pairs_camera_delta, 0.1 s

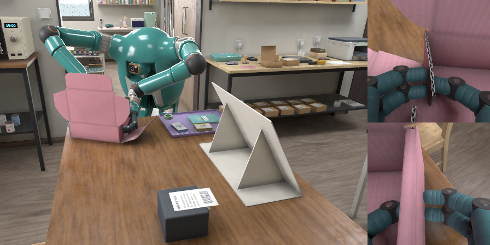R -481 36 1295, -15 93 -32, -97 -9 21, 5, tips 0 -21 129, 12 1 131, -12 0 131. L -262 37 1231, -20 81 -55, -97 -11 19, 0, tips 0 9 129, 12 -8 131, -12 -7 131. Base. Camera 545, 2 -93 -38

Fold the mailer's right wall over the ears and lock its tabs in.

R: position x=-1 y=+12 z=+5 rotation rx=-1.4 ry=+0.5 rz=+2.2 grip=-5 thumb thumb_x=+0 thumb_y=+6 thumb_z=-3 index index_x=+0 index_y=-6 index_z=-3 middle middle_x=+0 middle_y=-6 middle_z=-4 | L: position x=-4 y=-2 z=+2 rotation rx=-0.2 ry=+0.8 rz=+0.5 thumb thumb_x=+0 thumb_y=-14 thumb_z=-10 index index_x=+0 index_y=+17 index_z=-12 middle middle_x=+0 middle_y=+11 middle_z=-7 | base forward=+0 left=+0 turn_left=+0.0
